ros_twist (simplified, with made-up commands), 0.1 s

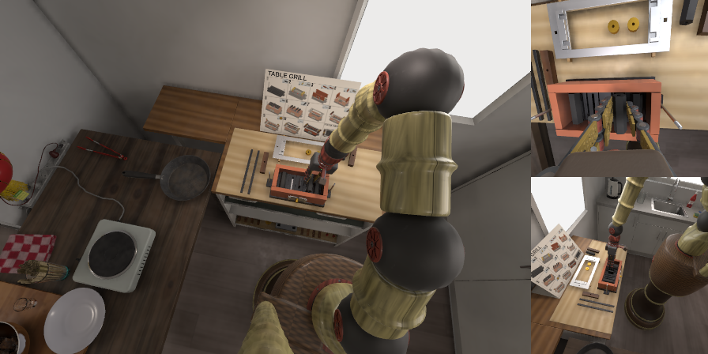R 488 181 108, -2 13 -99, 17 -98 -13, 26. Base. Camera 35 216 1045, 38 15 -91, 36 -93 0

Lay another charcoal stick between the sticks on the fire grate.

twist: {linear: {x: -0.006, y: 0.006, z: -0.037}, angular: {x: 0.00, y: 0.00, z: 0.00}}
gripper: {position: 0.001}
cmd_vel: {linear: {x: 0.000, y: 0.000}, angular: {z: 0.00}}
